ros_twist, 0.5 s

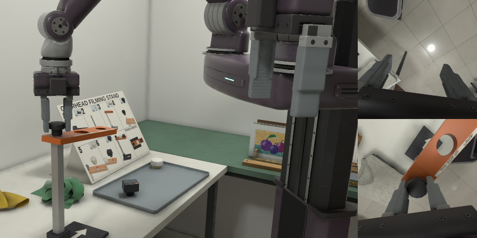R 521 -41 1100, 1 1 -100, -99 -12 -2, 36. L 251 458 1258, 0 -1 -100, 0 100 -1, 94. Base. Camera 492 868 1333, -27 -94 -23, -96 27 4

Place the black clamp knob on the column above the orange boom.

right_twist: {linear: {x: 0.000, y: -0.001, z: 0.000}, angular: {x: 0.03, y: 0.03, z: -1.97}}
right_gripper: {position: 0.026}
left_twist: {linear: {x: 0.000, y: 0.000, z: 0.000}, angular: {x: 0.00, y: 0.00, z: 0.00}}
left_gripper: {position: 0.094}
cmd_vel: {linear: {x: 0.000, y: 0.000}, angular: {z: 0.000}}
